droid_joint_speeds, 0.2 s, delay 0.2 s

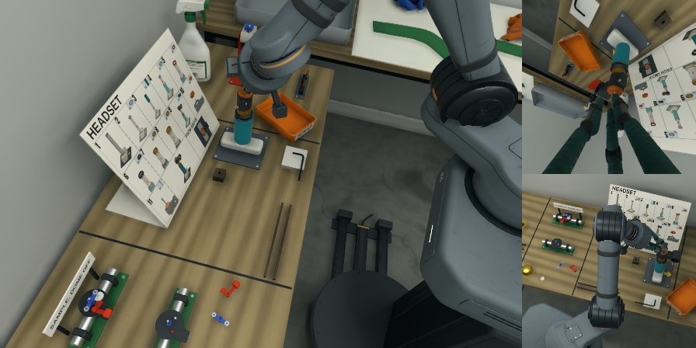R joints 32 -54 30 122 -84 49 65, 598 -127 257, 38 -54 -76, 4 82 -57, 21. Torso joints 812. Base. Camera 341 475 792, 19 -56 -81, -90 -42 8

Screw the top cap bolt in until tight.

[-0.12, 0.61, -0.05, -0.41, 1.31, -0.11, -1.91, 0.84, 0.000, 0.000, 0.000, 0.00]
